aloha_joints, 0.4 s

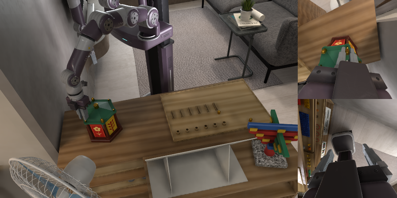R joints -14 19 41 115 1 5 13, 329 -117 170, 0 0 -100, 0 -100 0, 94. L joints 13 65 -2 65 -3 46 17, 610 334 195, 7 5 -100, 48 -88 -1, 15. Torso joints 776. Base. Camera 769 1152 996, -40 -60 -70, -77 63 -10
[0.233, 1.138, -0.028, 1.128, -0.052, 0.808, 0.296, 0.16, -0.239, 0.323, 0.713, 2.011, 0.020, 0.081, 0.219, 1.00, 0.776, 0.000, 0.000, 0.000]

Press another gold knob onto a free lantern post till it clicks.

[0.234, 1.162, -0.024, 1.111, -0.052, 0.797, 0.296, 0.00, -0.239, 0.324, 0.713, 2.011, 0.018, 0.080, 0.220, 1.00, 0.776, 0.000, 0.000, 0.000]
